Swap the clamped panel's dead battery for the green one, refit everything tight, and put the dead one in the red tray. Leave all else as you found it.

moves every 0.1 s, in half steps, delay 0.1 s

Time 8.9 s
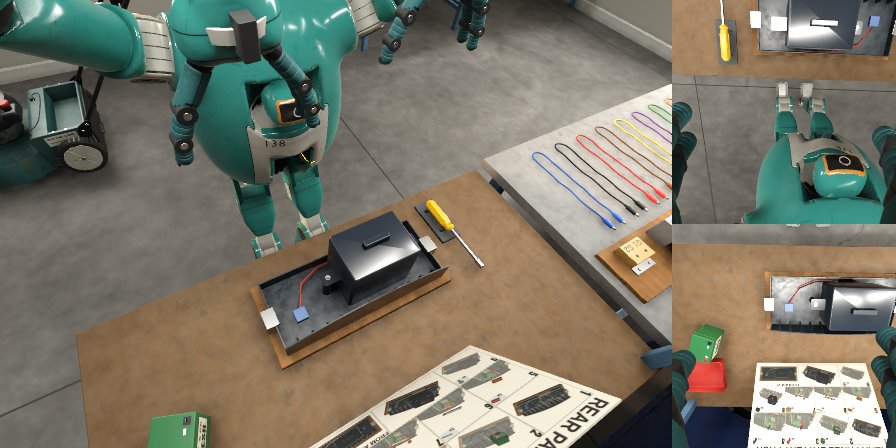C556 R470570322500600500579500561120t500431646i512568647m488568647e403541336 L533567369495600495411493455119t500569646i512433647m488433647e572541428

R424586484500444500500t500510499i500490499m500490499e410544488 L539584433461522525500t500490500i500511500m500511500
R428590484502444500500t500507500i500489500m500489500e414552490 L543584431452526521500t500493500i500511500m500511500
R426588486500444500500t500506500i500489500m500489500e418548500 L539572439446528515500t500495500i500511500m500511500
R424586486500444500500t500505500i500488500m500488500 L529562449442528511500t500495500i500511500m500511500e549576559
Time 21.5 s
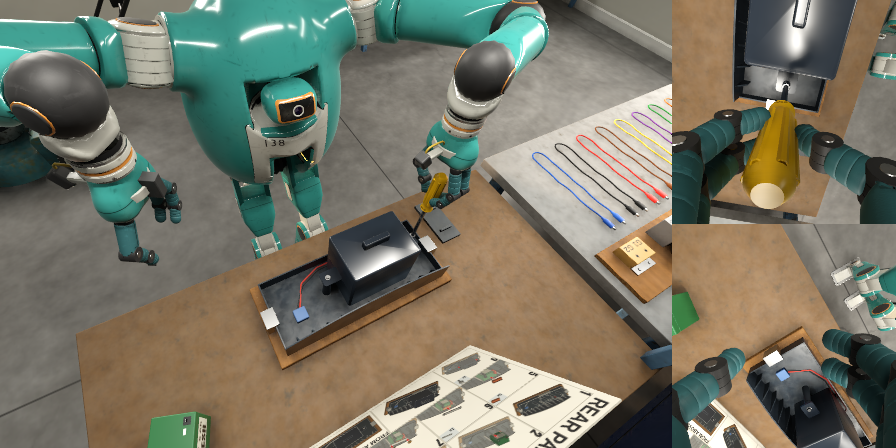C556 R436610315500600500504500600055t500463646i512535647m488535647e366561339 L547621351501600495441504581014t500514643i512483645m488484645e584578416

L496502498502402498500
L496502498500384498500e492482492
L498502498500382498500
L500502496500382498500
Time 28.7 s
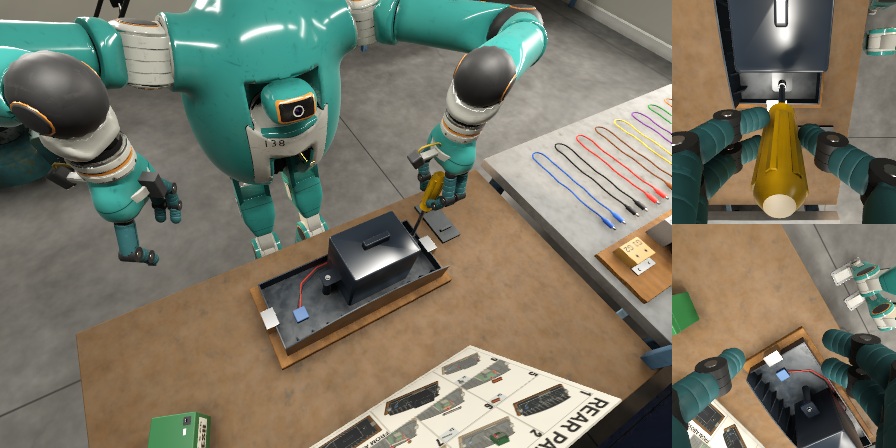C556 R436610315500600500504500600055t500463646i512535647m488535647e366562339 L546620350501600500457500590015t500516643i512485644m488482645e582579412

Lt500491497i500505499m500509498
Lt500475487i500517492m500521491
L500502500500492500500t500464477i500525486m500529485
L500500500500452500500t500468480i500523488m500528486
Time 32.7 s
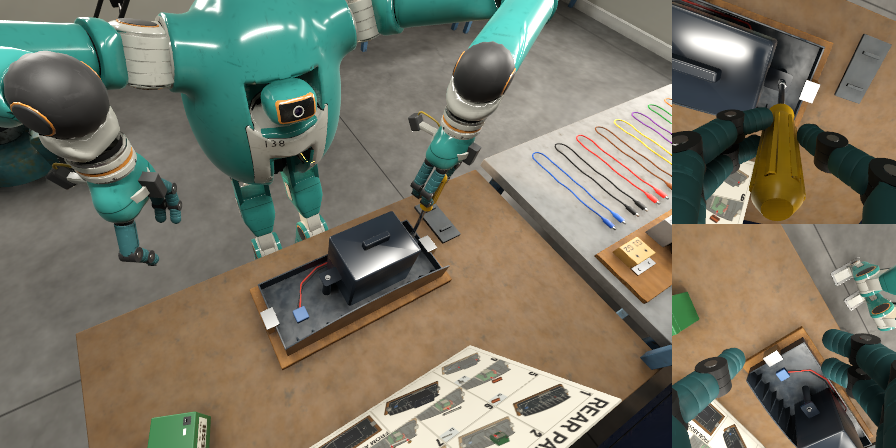C556 R436610315500600500504500600055t500463646i512535647m488535647e366562339 L546620351502600499571499570021t500519644i512483645m488478646e580561418

Lm500496500
hold
L500500500500508500500
L502500500500548500500i500499500
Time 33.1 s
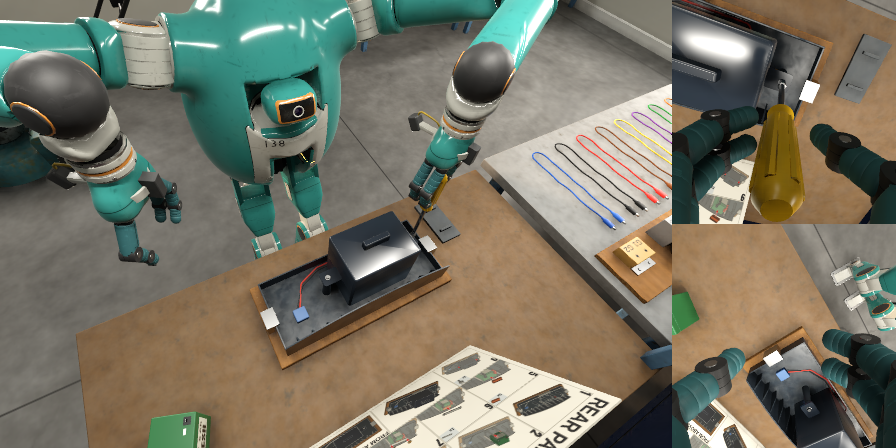C556 R436610315500600500504500600055t500463646i512535647m488535647e366562339 L546620351502600499573499569037t500528645i512474646m488473646e580561418

L504500500500592500500
L504500498502612500500e504512498
L502500498502616500500
L500500496502616500500
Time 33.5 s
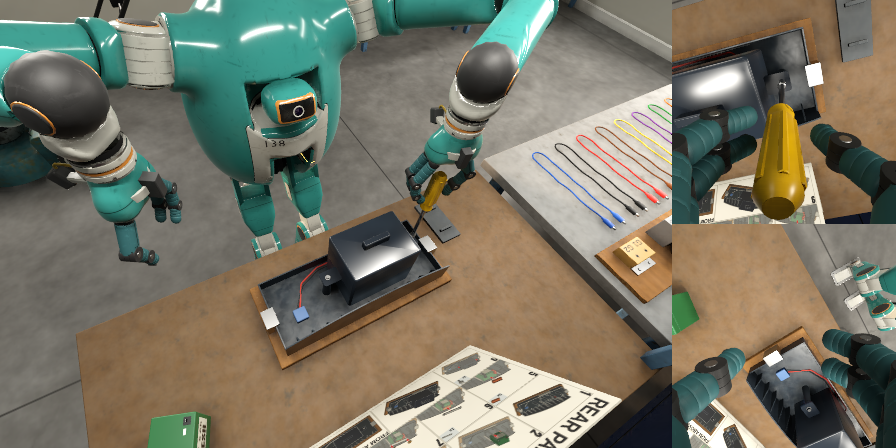C556 R436610315500600500504500600055t500463646i512535647m488535647e366562339 L547620351501600499600499498038t500528645i512473646m488473646e581564417

L502500496502616500500
L502500496502618500500
L498500496502616500500
L498500498502616500500e500508494
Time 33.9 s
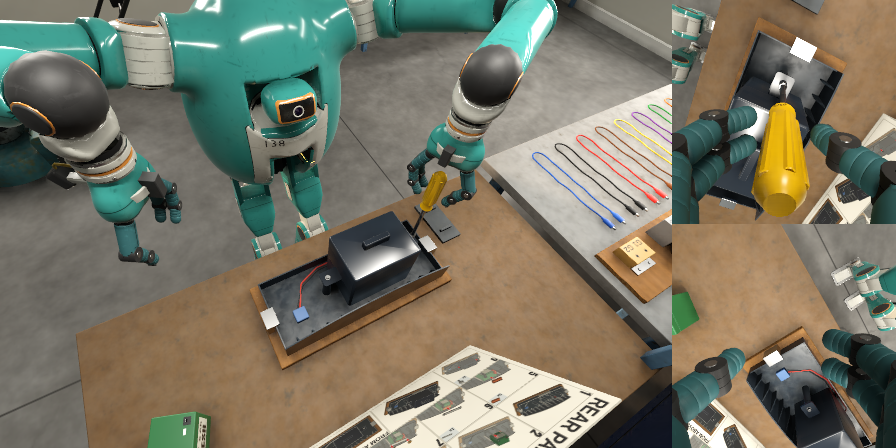C556 R436610315500600500504500600055t500463646i512535647m488535647e366562339 L547620350500600501563500422038t500528645i512473646m488473646e581568415

L498500498500616500500
L498500498500616500500
L498500498500616500500
L498500498500616500500
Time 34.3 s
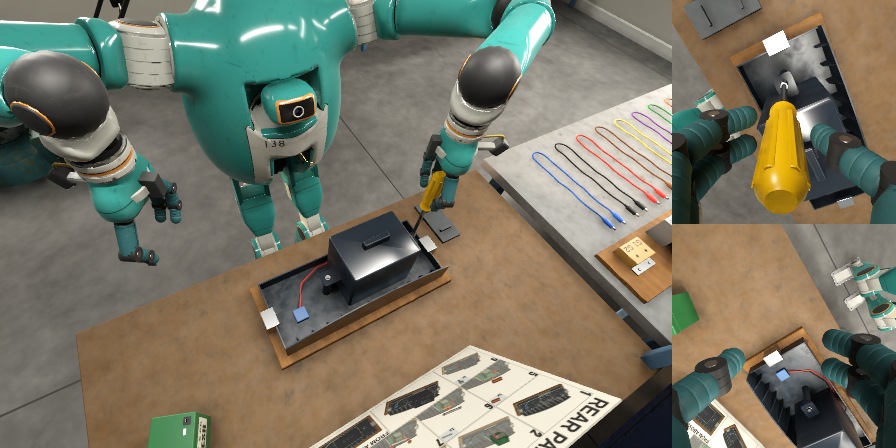C556 R436610315500600500504500600055t500463646i512535647m488535647e366562339 L547620350501600501480501402038t500528645i512473646m488473646e581571414

L496500498500616500500
L496502500502616500500
L498500502502618500500e500506496
L498500502500616500500
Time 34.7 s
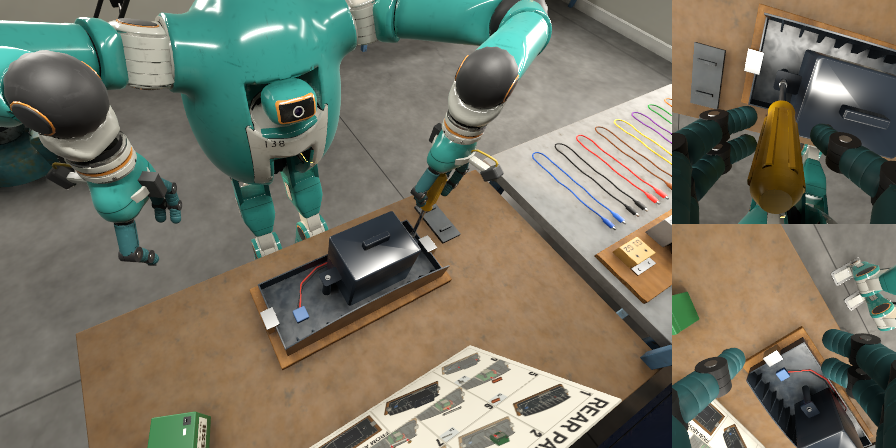C556 R436610315500600500504500600055t500463646i512535647m488535647e366562338 L546620349501600501412502453038t500528645i512473646m488473646e581574413

L498500502500616500500
L498500502500616500500
L498500502500616502500
L500502502502616502500
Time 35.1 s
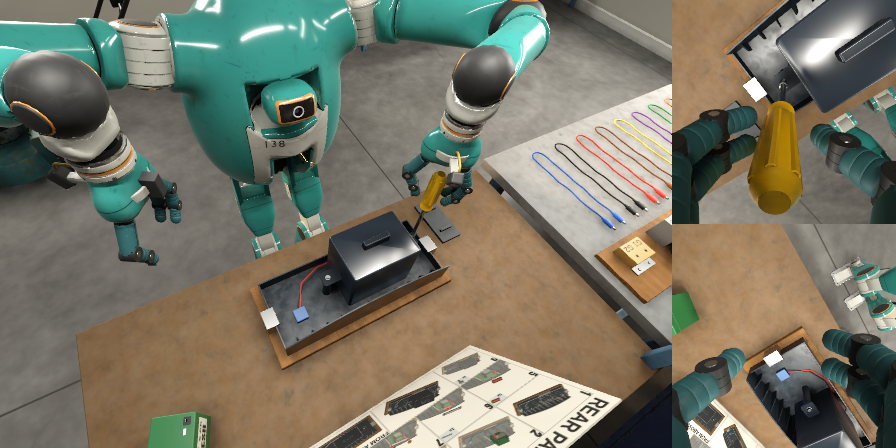C556 R436610315500600500504500600055t500463646i512535647m488535647e366562338 L546620350501600500407501538038t500528645i512473646m488473646e582576413

L500500502502616500500e500506500
L500500502500616500500
L502500500500608500500
L502502500502568500500
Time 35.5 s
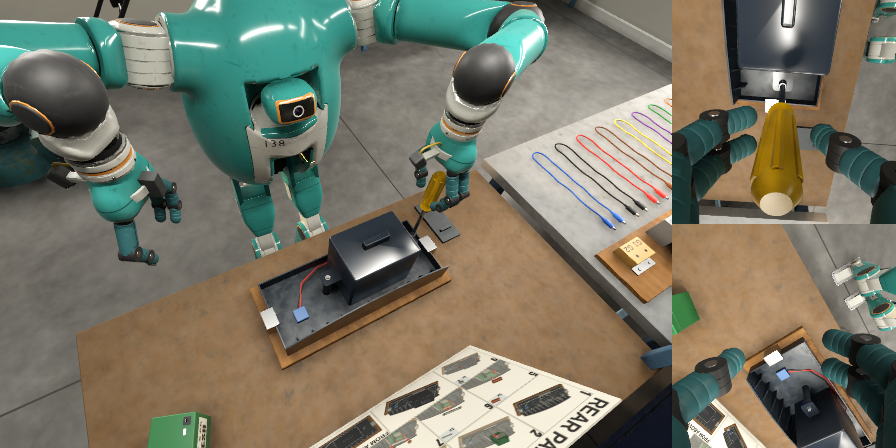C556 R436610315500600500504500600055t500463646i512535647m488535647e366562339 L546620350502600500468501595038t500528645i512473646m488473646e582578412

L500500500
hold
hold
L502500500500502500500t500497500i500503500m500504500
L502500500500504502500t500493499i500505499m500506499
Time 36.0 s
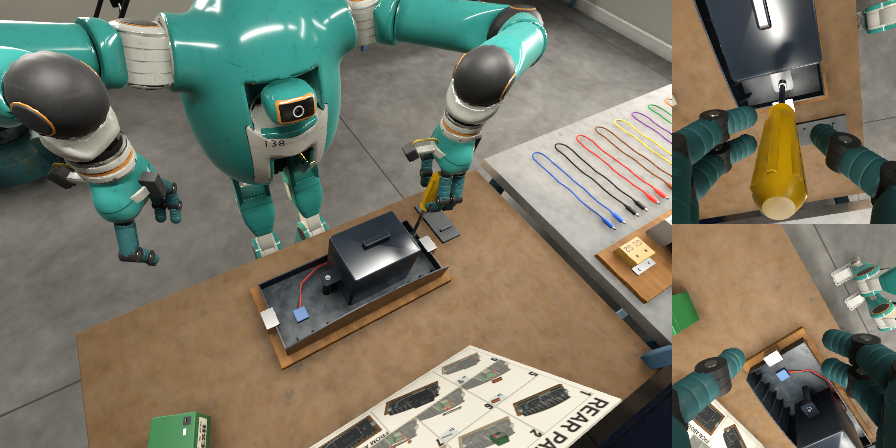C556 R436610315500600500504500600055t500463646i512535647m488535647e366562339 L546620350502600500478500598038t500528645i512473646m488473646e582579412

Lt500498500i500502500m500503500
Lt500492500i500509500m500509500
Lt500492498i500506499m500507499
Lt500476490i500518494m500519493
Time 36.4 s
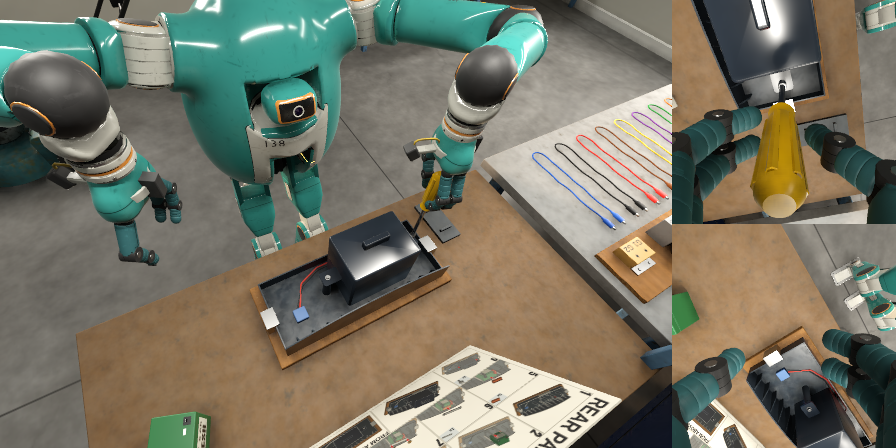C556 R436610315500600500504500600055t500463646i512535647m488535647e366562339 L546620350501600500479500598025t500521645i512479646m488479646e583579412

Lt500497501i500503501m500504501
L500500500500494500500t500505502i500497502m500498501
L500498500500452500500t500490497i500506499m500511497
L500500500500408500500t500473486i500519491m500522490
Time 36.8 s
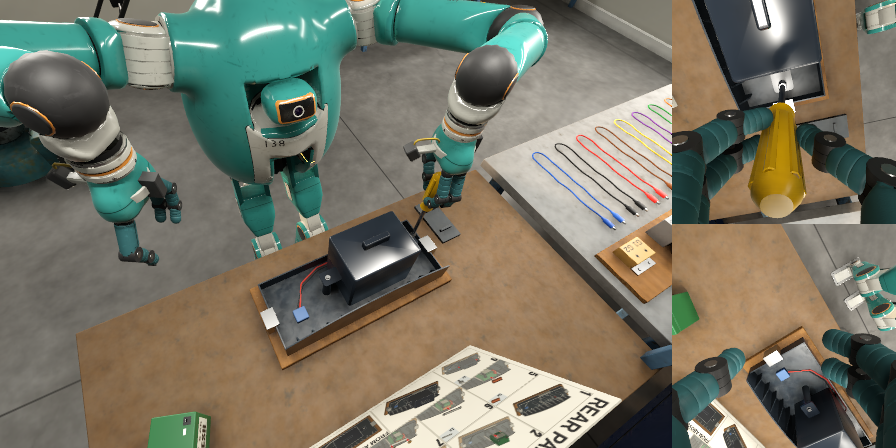C556 R436610315500600500504500600055t500463646i512535647m488535647e366562339 L546620350501600500473500596019t500519645i512483646m488481647e582579412

L500500498500388500500t500464477i500527486m500529485
L498498498500384500500t500468480i500522489m500528486e498484502
L498498498498384498500t500469481i500522490m500530486
L500498498498384498500t500470482
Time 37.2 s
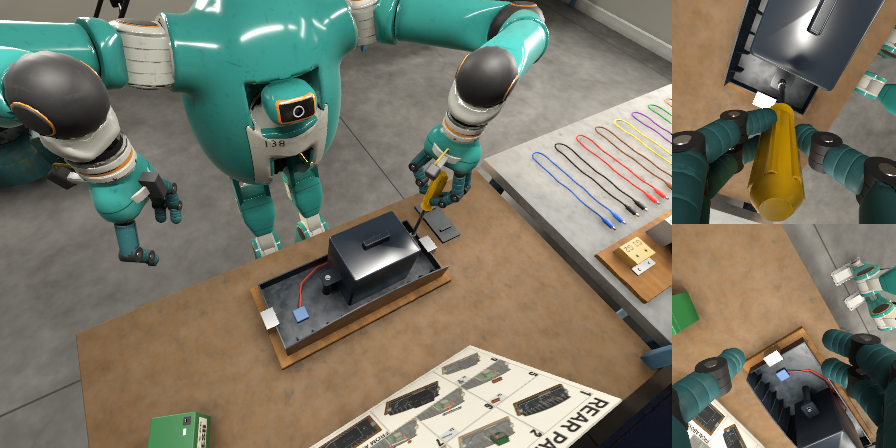C556 R436610315500600500504500600055t500463646i512535647m488535647e366562339 L546620350500600501416500554012t500514643i512487644m488482646e582577413

L500498498500382500500m500529486
L502498498500384502500i500521490
L502498498498384500500t500471483i500520491e498484504
L502498500498384500500m500528487
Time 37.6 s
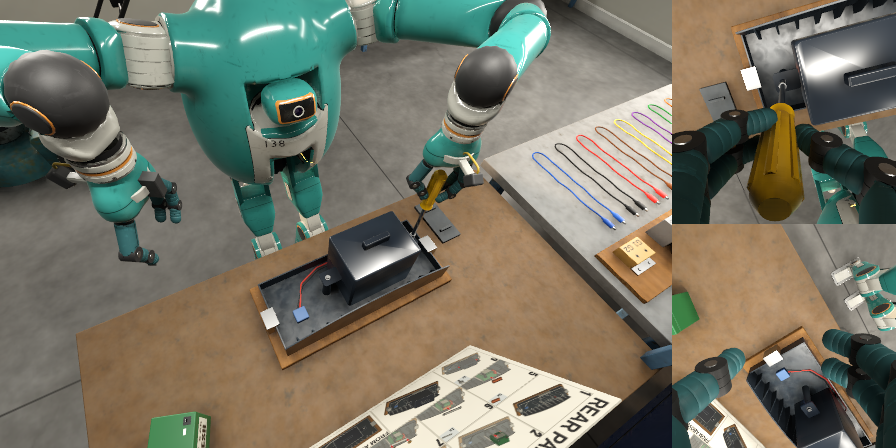C556 R436610315500600500504500600055t500463646i512535647m488535647e366562339 L546620350501600500408501460012t500514643i512487645m488482646e582573413

L500498500500384500500
L502498500500384500500
L502498498498382500500t500472484i500519491
L502498500498384500500e496482506
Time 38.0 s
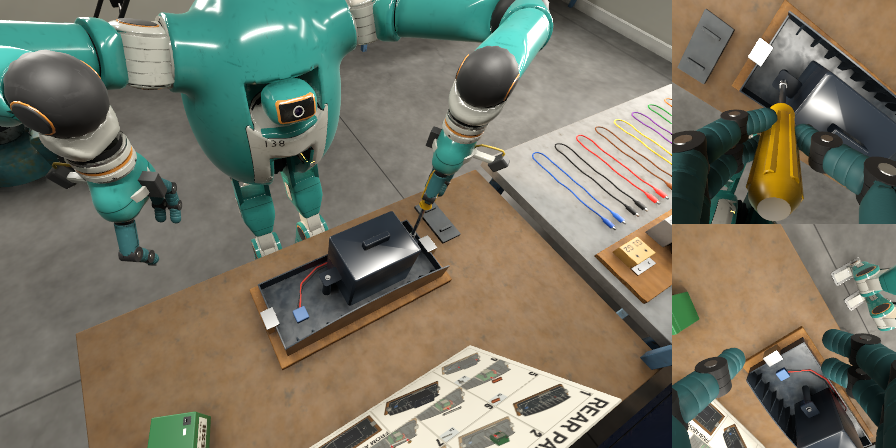C556 R436610315500600500504500600055t500463646i512535647m488535647e366562339 L547620349501600500473501404012t500514643i512487645m488482646e582571414

L502498502500384500500
L502500502500382500500
L500500500498384500500
L500500502498384498500
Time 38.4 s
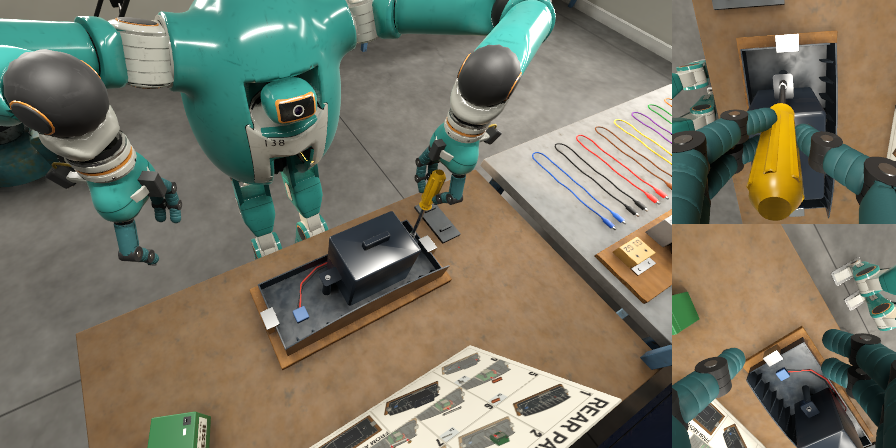C556 R436610315500600500504500600055t500463646i512535647m488535647e366561339 L547620350501600500557500418012t500514643i512487645m488482646e581568415

L502500502500384500500e496480506
L502500502500384500500i500518492
L500500502500384500500
L498500502498382500500
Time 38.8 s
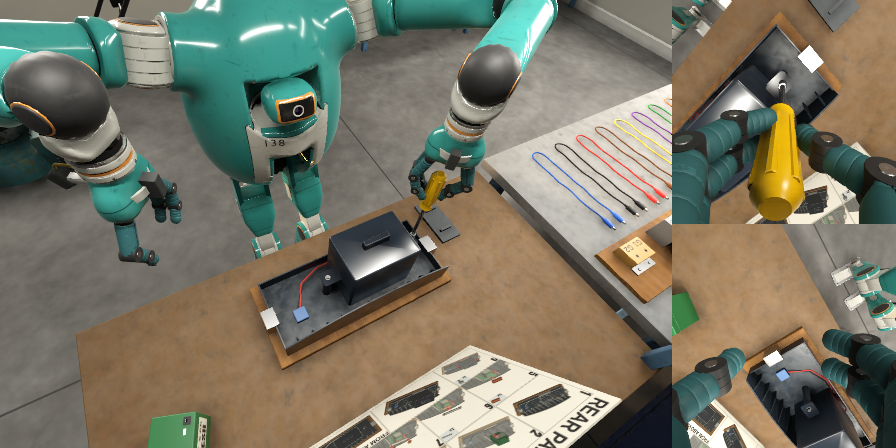C556 R436610315500600500504500600055t500463646i512535647m488535647e366561339 L547620350501600500600499491012t500514643i512487645m488482646e580564416

L500500502498382498500
L500500502500392498500
L498500500500432500500
L500500500500476500500
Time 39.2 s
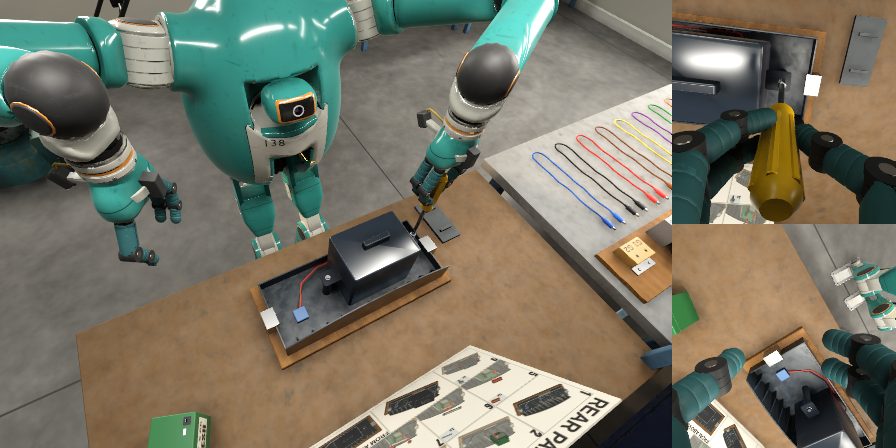C556 R436610315500600500504500600055t500463646i512535647m488535647e366561339 L547620350501600500575499566012t500514643i512487645m488482646e579562417

hold
hold
L498500502
L496500504498500498500t500479489i500513495m500522491
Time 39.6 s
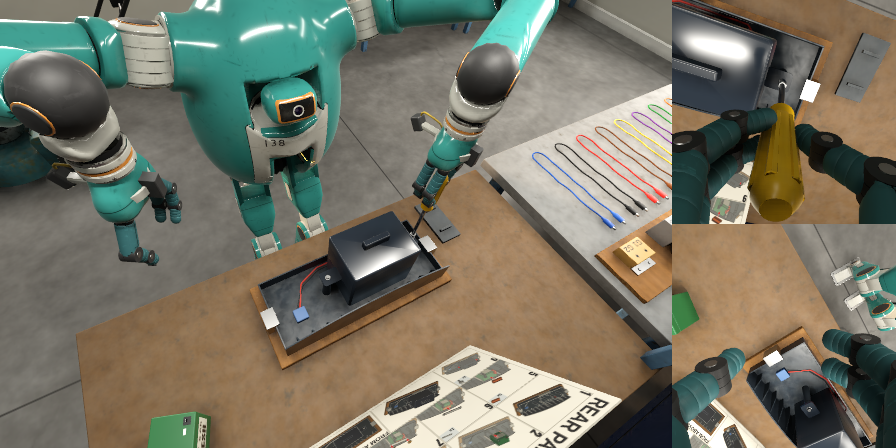C556 R436610315500600500504500600055t500463646i512535647m488535647e366561339 L547620350501600500572499569012t500514643i512487645m488482646e579562417

Lt500492497i500505499m500508498
L500500502t500501500i500499500m500499500
Lt500502500i500498500m500498500
Lt500503500i500497500m500497500
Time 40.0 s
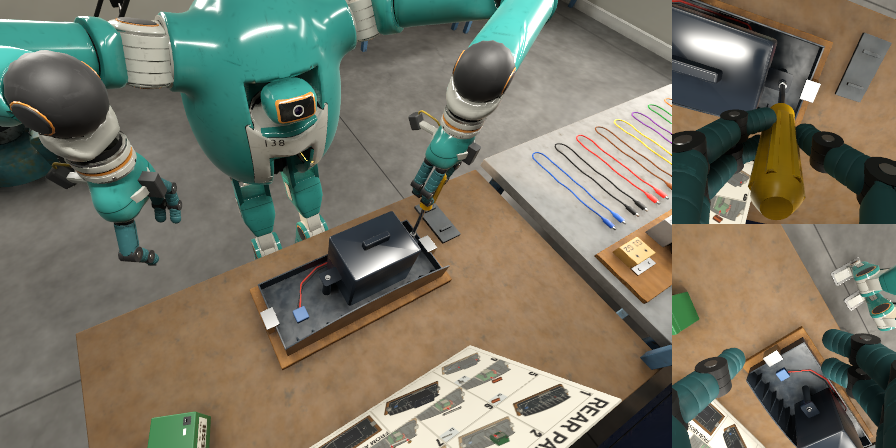C556 R436610315500600500504500600055t500463646i512535647m488535647e366561339 L546620351502600499572499569016t500516644i512486645m488481647e580561417

Lt500503500i500496500m500496500
Lt500510501i500489501m500492500
Lm500494500
Li500492501
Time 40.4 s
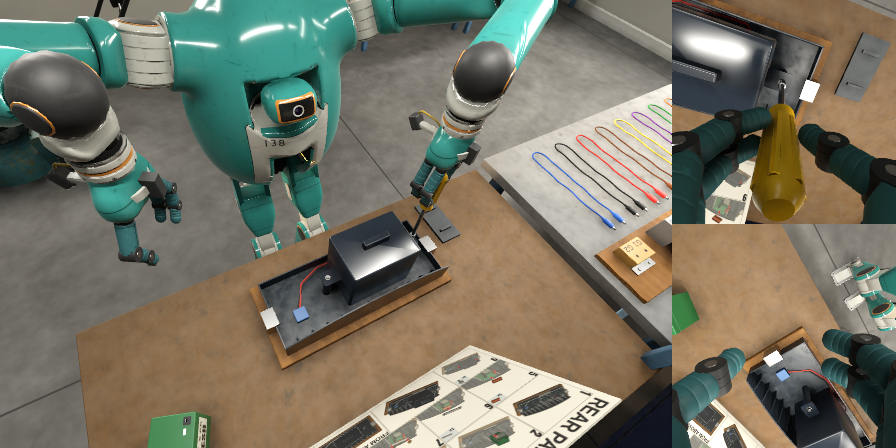C556 R436610315500600500504500600055t500463646i512535647m488535647e366561339 L546620351502600499572499569028t500522645i512479646m488475647e579561417

Lt500504501
L500500500500508500500i500498501
L502500500500550500500i500498500
L502500498500592500500e504508500
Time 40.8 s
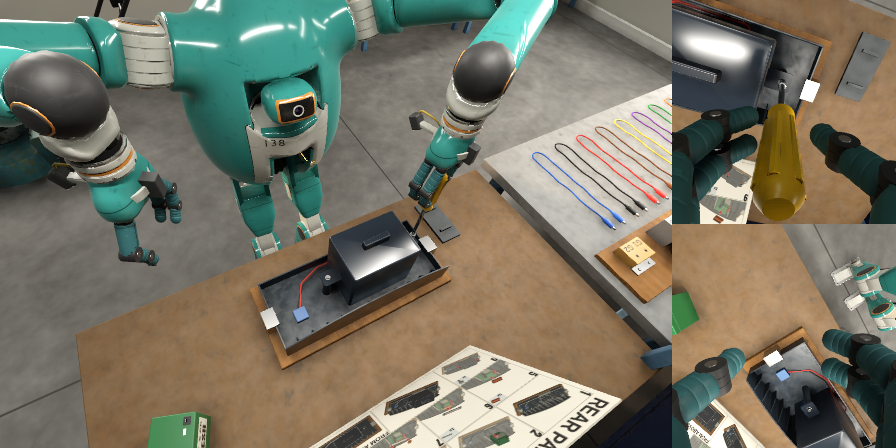C556 R436610315500600500504500600055t500463646i512535647m488535647e366561339 L546620351502600499577499564038t500528646i512473647m488473647e580562417

L504500498502612500500
L502500498502616500500
L502500498502618500500
L502500496500618500500
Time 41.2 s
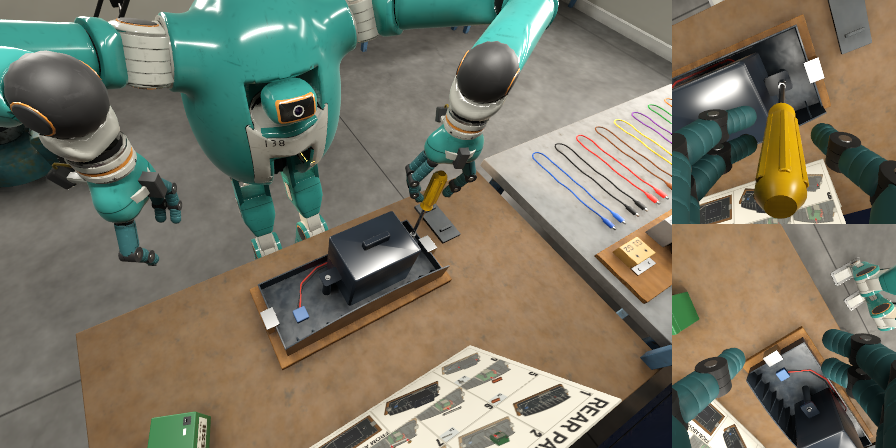C556 R436610315500600500504500600055t500463646i512535647m488535647e366561339 L547620351501600499599499485039t500528646i512472646m488473647e581565417

L500500496500616500500
L498500498502616500500
L498500498502618500500e500510492
L498500496500616500500
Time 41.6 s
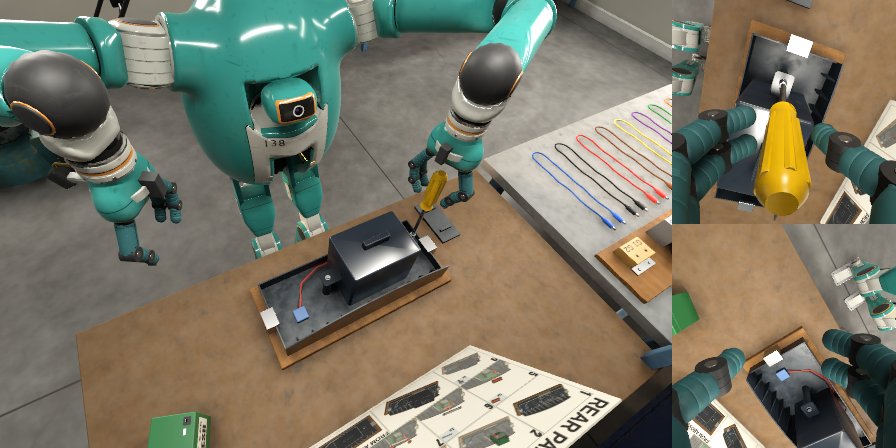C556 R436610315500600500504500600055t500463646i512535647m488535647e366561339 L547620350500600500561500420039t500528646i512472646m488473647e581568416

L500500498500616500500
L498500500500616500500
L496502500500616498500
L496502500500618498500
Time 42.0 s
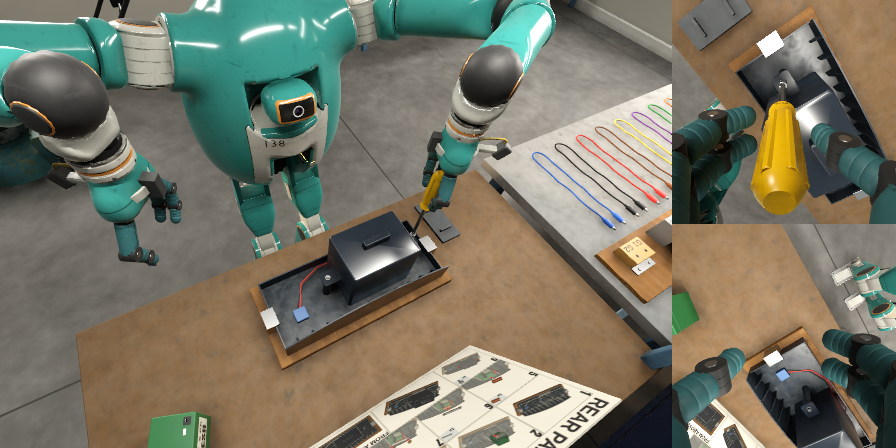C556 R436610315500600500504500600055t500463646i512535647m488535647e366562339 L547620350500600500467500406039t500528646i512472646m488473647e582572414

L498500500500618500500e500506496
L500500500502616500500
L500500500502616500500
L498500502500618500500
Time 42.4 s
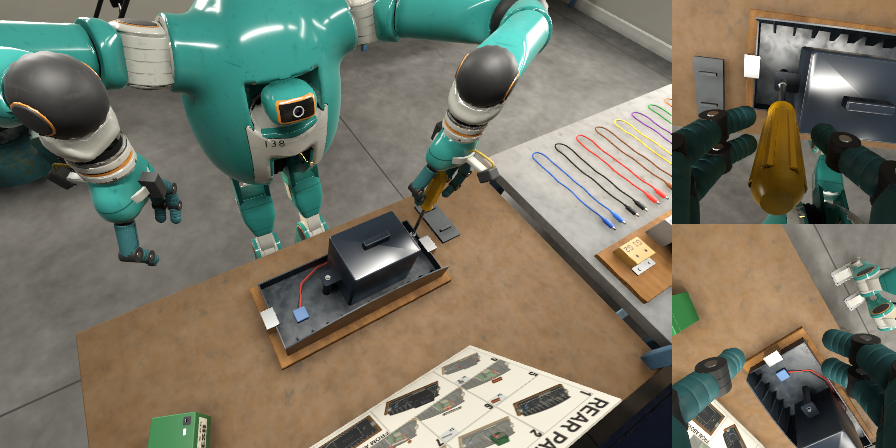C556 R436610315500600500504500600055t500463646i512535647m488535647e366562339 L546620350501600501406502466039t500528646i512472646m488473647e582574413

L498500502500616500500
L500500502500616500500
L500500500502616502500
L500500502502618502500
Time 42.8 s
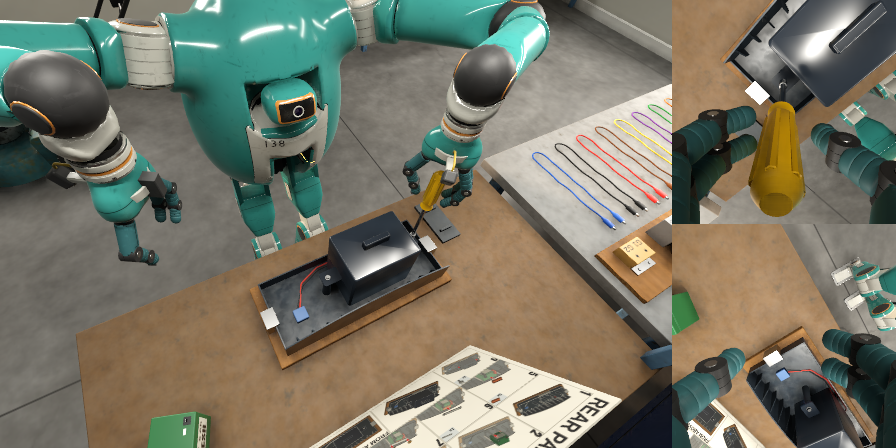C556 R436610315500600500504500600055t500463646i512535647m488535647e366562339 L546620350501600500414501551039t500528646i512472646m488473647e582577412

L500500502500618500500e502506502
L502500500500608500500
L502500500500568500500
L500502500
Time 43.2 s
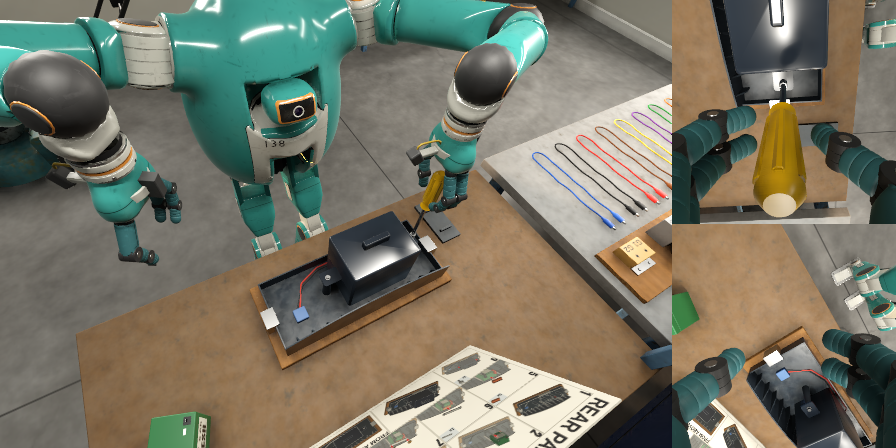C556 R436610315500600500504500600055t500463646i512535647m488535647e366562339 L546620350501600500472500596039t500528646i512472646m488473647e582578412

hold
L500500500500500500500
hold
Lt500496500i500504500m500504500
Lt500495499i500503500m500504499
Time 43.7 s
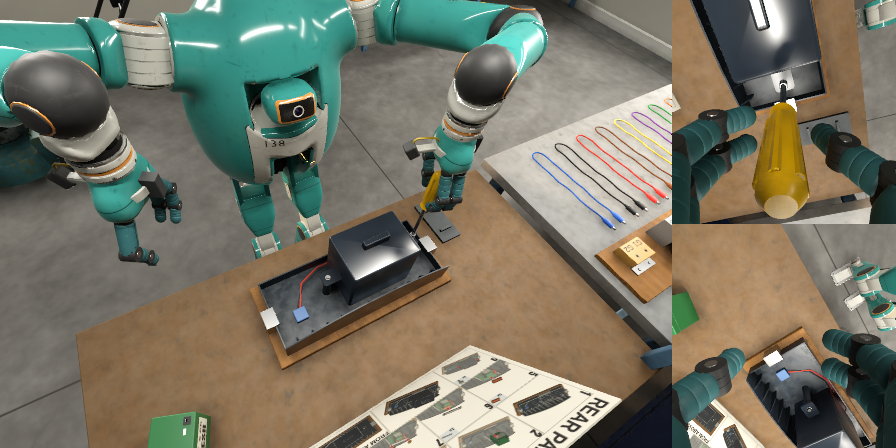C556 R436610315500600500504500600055t500463646i512535647m488535647e366562339 L546620350501600500482500598038t500528646i512473646m488473647e582579412

Lt500485495i500511497m500511497
Lt500495500i500506500m500506500
Lt500497501i500509501m500508501
Lt500505503i500501502m500497502
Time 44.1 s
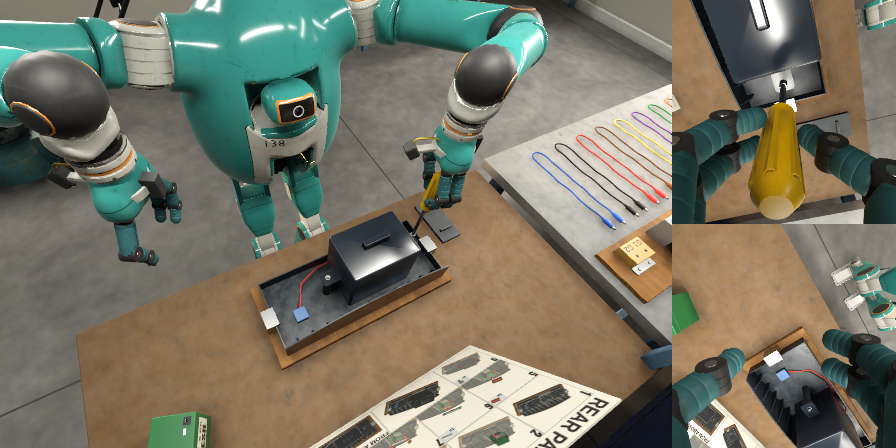C556 R436610315500600500504500600055t500463646i512535647m488535647e366562339 L546620350501600500482500598021t500519645i512481646m488481646e582579412

L502500502500492500500i500504501
L500500500500452500500t500491497i500506498m500507498
L500500500500408500500t500474488i500518492m500521492
L498498498500388500500t500497500i500501500m500504500
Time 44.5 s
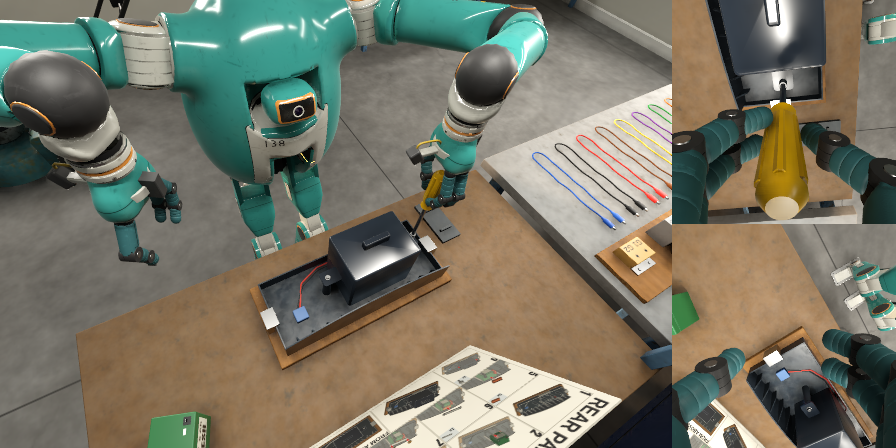C556 R436610315500600500504500600055t500463646i512535647m488535647e366562339 L546620350501600500449500586015t500516644i512487645m488482646e582578412

L500498498500384500500t500493498i500505499m500508498e498484504
L500498500500382500500t500479490i500515494m500519492
L500500500500382500500t500469481i500523488m500528486
L500498498498384500500t500473485i500519491m500524489
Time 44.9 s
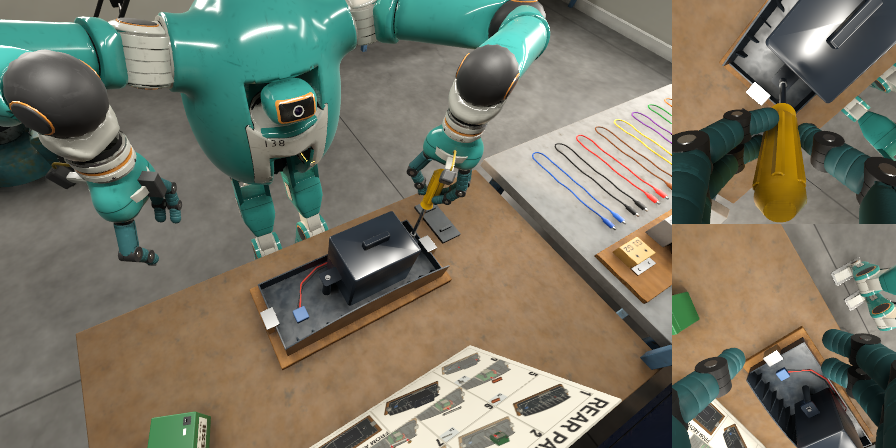C556 R436610315500600500504500600055t500463646i512535647m488535647e366561339 L546620350501600501401501515013t500516644i512489645m488483646e582576413

L500498498498384498500t500475487i500517493
L500498500500384498500t500477488i500516493m500523490
L500498500500382500500t500477489i500515494m500522491e498482506
L502498500498382500500t500478490
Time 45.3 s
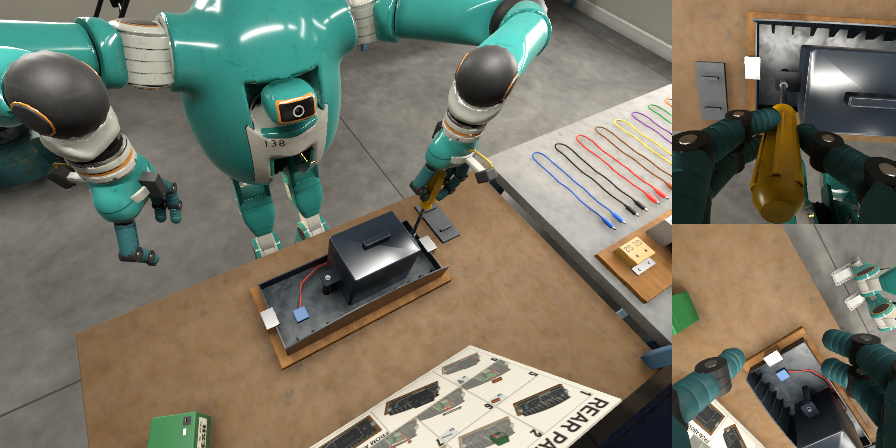C556 R436610315500600500504500600055t500463646i512535647m488535647e366561339 L546620350501600501426501433012t500515644i512489645m488483646e582573414

L502498500498384500500t500479490i500514494m500521491
L502498500500384500500
L502498500500382500500t500480491i500512495m500519492
L500498500498382500500t500481491
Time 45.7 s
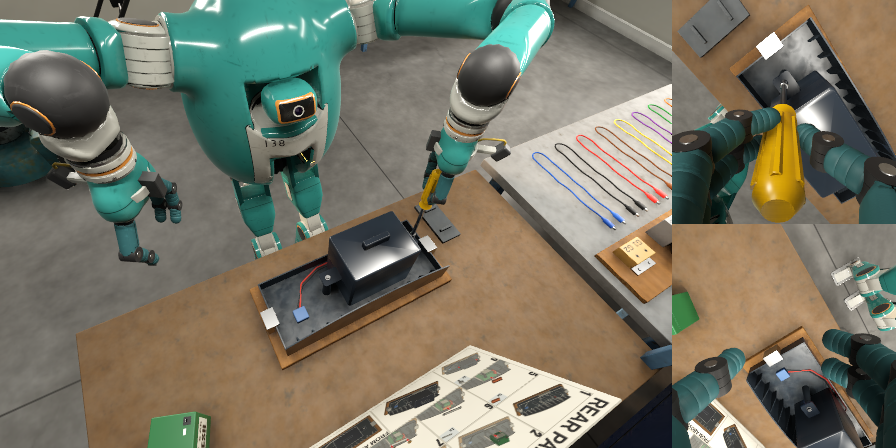C556 R436610315500600500504500600055t500463646i512535647m488535647e366561339 L547620350501600501505500400013t500516644i512489645m488483646e581570414

L500498502498384500500t500482492e496480506
L500498502500384500500i500511496m500518493
L500500502500384500500
L500500500500382500500
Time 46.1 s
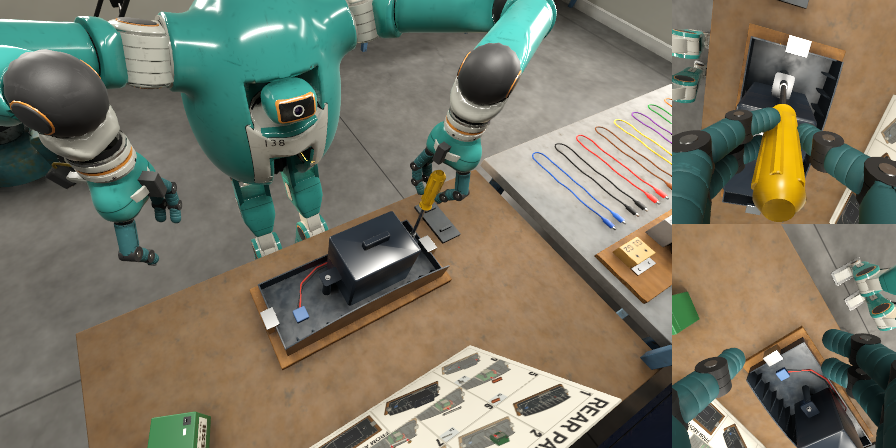C556 R436610315500600500504500600055t500463646i512535647m488535647e366561339 L547620350501600500580499440013t500516644i512489646m488483646e581567416

L500498502500382500500t500483492m500517493
L500498502500382500500t500483493i500510496
L500500500498384498500e494478504
L500500500500382498500t500484493
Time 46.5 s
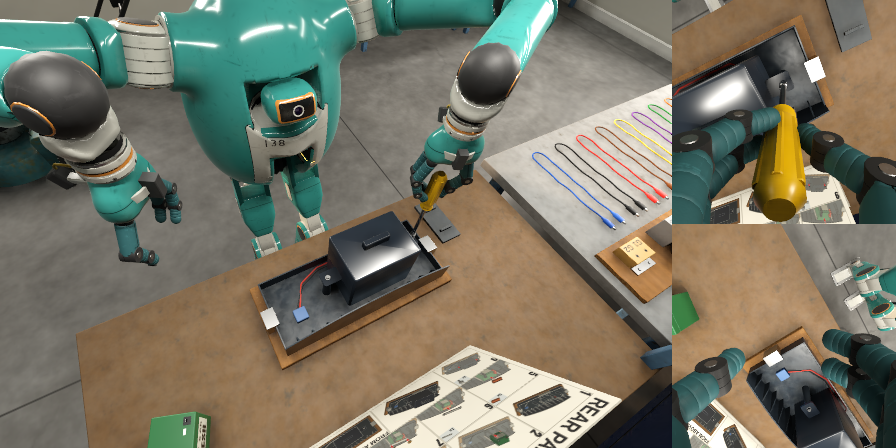C556 R436610315500600500504500600055t500463646i512535647m488535647e366561339 L547620350501600500597499524013t500516645i512489646m488483646e580563416

L498500502500390500500
L500500500498432500500i500509496m500516494
L500500500500476500500t500485493
Lt500487495i500506498m500514495
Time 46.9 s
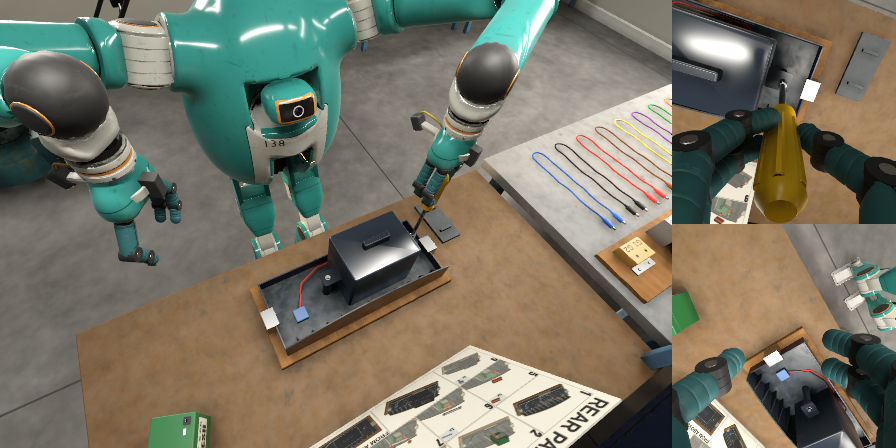C556 R436610315500600500504500600055t500463646i512535647m488535647e366562339 L547620350501600500572499570013t500516645i512489645m488483646e579561417

Lt500490496i500504499m500512496
hold
L498500502i500505498
L496500502498500498500t500492497i500504499m500509497
Lt500497499i500501499m500503499
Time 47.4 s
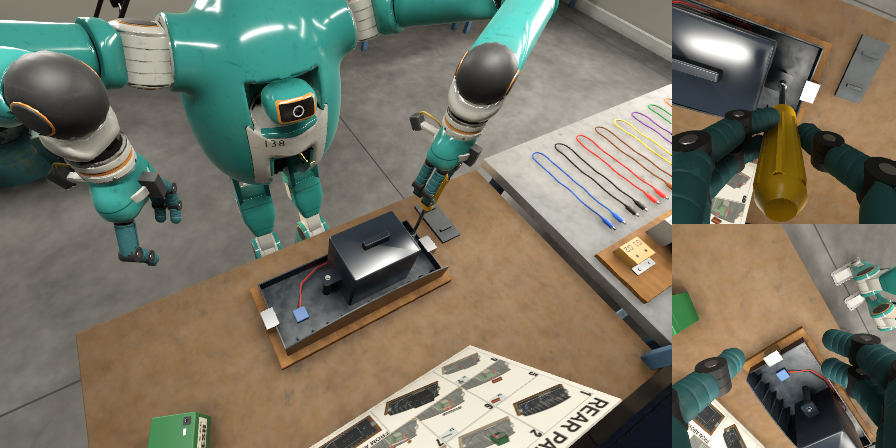C556 R436610315500600500504500600055t500463646i512535647m488535647e366562339 L546619351502600500572499570014t500517645i512489646m488482647e579561417

Lt500501500i500499500m500499500
Lt500502500i500498500m500498500
Lt500503500i500497500m500497500
Lt500504500i500495500m500496500
Lt500510500i500486500m500491500
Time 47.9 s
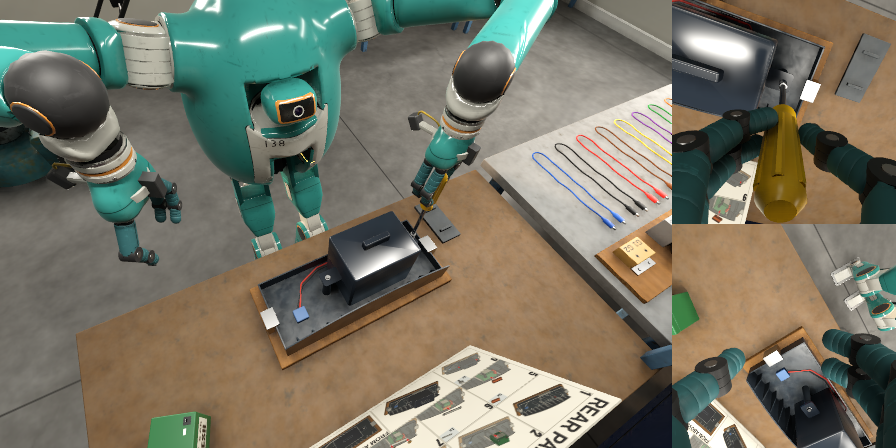C556 R436610315500600500504500600055t500463646i512535647m488535647e366562339 L546619351502600500572499570019t500519645i512487646m488480647e579561417

Lt500508501i500487501m500493500
hold
Lt500502500
L500500500500508500500
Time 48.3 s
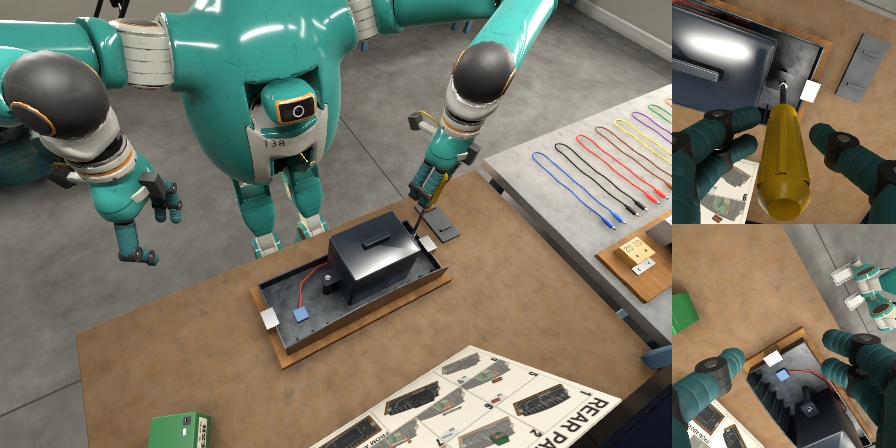C556 R436610315500600500504500600055t500463646i512535647m488535647e366562339 L546619351502600500572499570037t500528646i512474647m488472647e579561417

L502500500500546500500
L502500502500588500500
L502500502502606500500
L504500500502610500500
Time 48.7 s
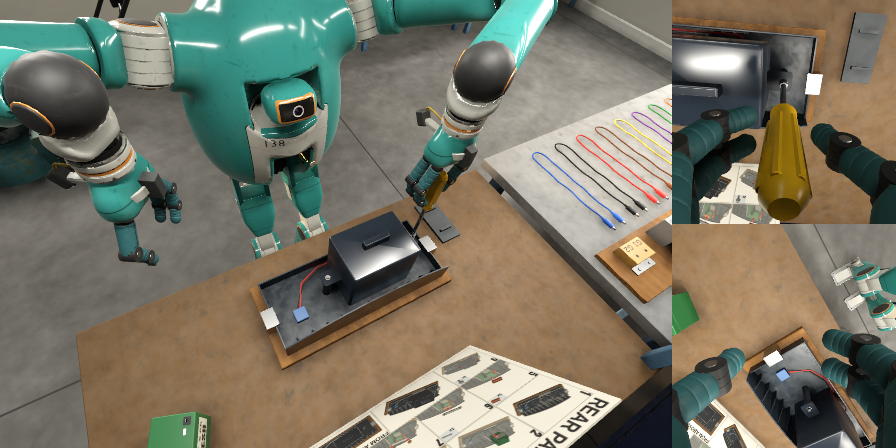C556 R436610315500600500504500600055t500463646i512535647m488535647e366562339 L546619351502600499595499532038t500528645i512473647m488472647e580563417

L502500498500612500500e504510498
L502500498500612500500
L502500498502610500500
L502500498502610500500
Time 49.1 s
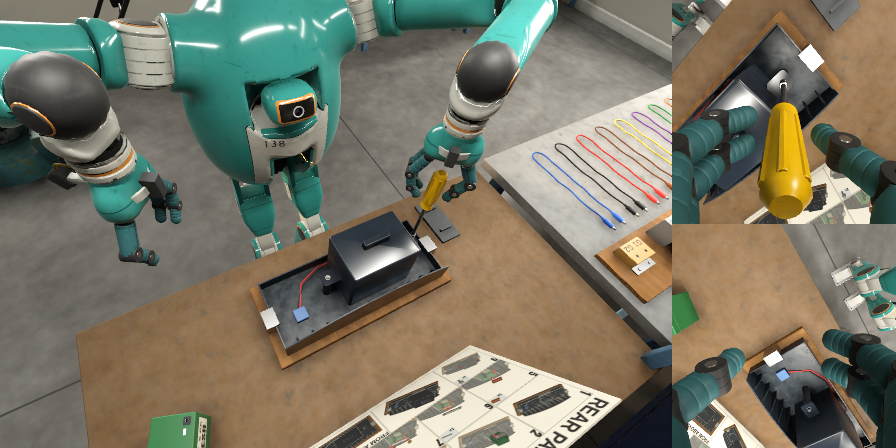C556 R436610315500600500504500600055t500463646i512535647m488535647e366562338 L547619350501600499587499451038t500528645i512473647m488472647e581566416

L500500498500610500500
L498500498500612500500
L498500498500610500500
L500500498500610500500e498506494
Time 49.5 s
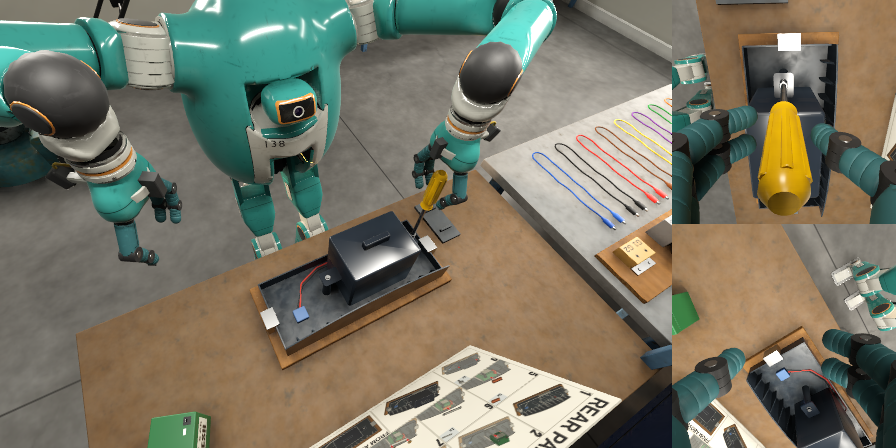C556 R436610315500600500504500600055t500463646i512535647m488535647e366562339 L547619350500600500522500402038t500528645i512473647m488472647e582570415

L500500498500612500500
L498500498500610500500
L498502500502610500500
L498500500500612500500
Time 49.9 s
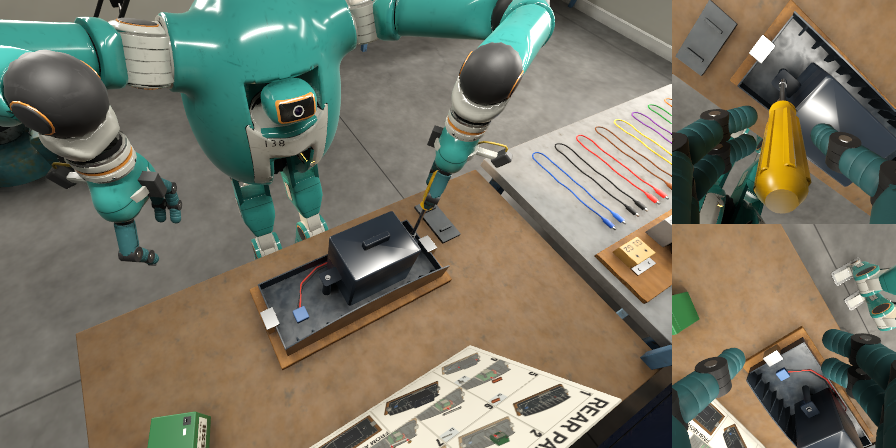C556 R436610315500600500504500600055t500463646i512535647m488535647e366562339 L547619350500600501443500418038t500528645i512473647m488472647e582572414

L498500500500610500500
L498502502500610500500
L498500502500610500500
L498500502500610500500e500504498
